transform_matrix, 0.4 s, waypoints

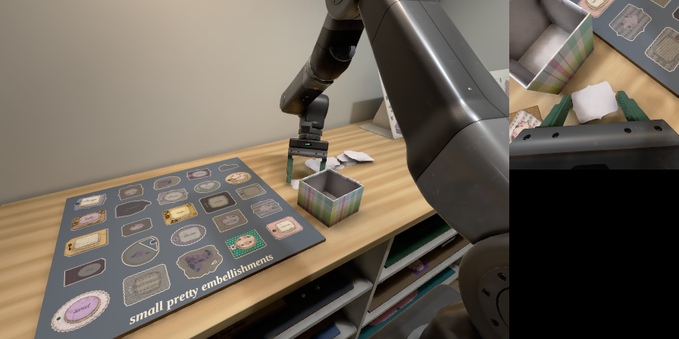R 557 -143 15, -36 35 -86, 70 71 0, 80. Base. Camera 85 276 403, 77 -41 -49, -48 -88 -1
matrix: -0.616 0.701 -0.359 0.557 0.606 0.713 0.353 -0.143 0.503 0.000 -0.864 0.015; gripper: 0.080
base: 0.000 0.000 0.000

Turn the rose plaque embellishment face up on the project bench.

matrix: -0.619 0.701 -0.354 0.564 0.608 0.713 0.349 -0.144 0.497 0.001 -0.868 0.020; gripper: 0.076
